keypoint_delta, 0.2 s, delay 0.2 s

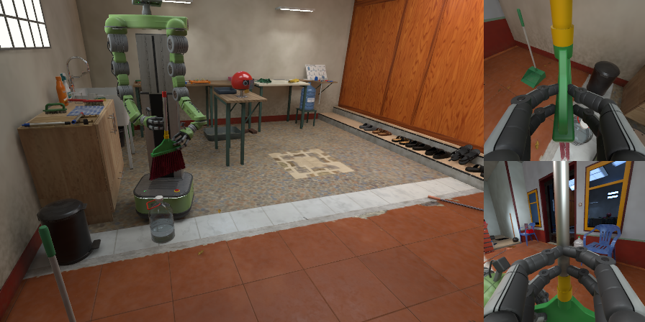R -463 445 1593, 83 -1 -55, -55 1 -84, 0, tips 18 -7 143, 18 4 142, -18 11 145, -18 -13 145. L -415 592 1634, -58 50 -64, -74 -1 67, 5, tips 18 9 145, 18 -12 146, -18 -20 146, -18 19 146. Base. Camera 1347, 1 39 92, 100 -2 0

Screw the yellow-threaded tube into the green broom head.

R500500500517500524485501475t500485503i500520505m500514502r500489502 L500499500504500497496500504t500475485i499537475m500534483r500466483 B500500500
